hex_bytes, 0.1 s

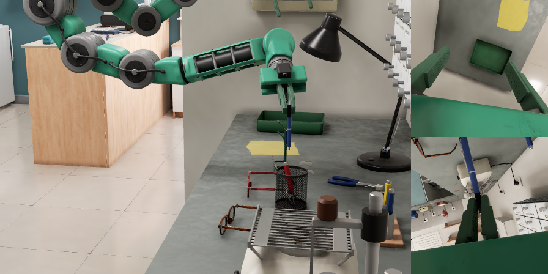R 198 351 1491, 5 54 -84, 100 -6 2, 8. L 311 167 2295, 22 92 -31, -96 27 13, 104. Camera 608, 0 27 96, 100 1 0

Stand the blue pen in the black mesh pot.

86883481179D7BE7D0FFB800800800800800800000
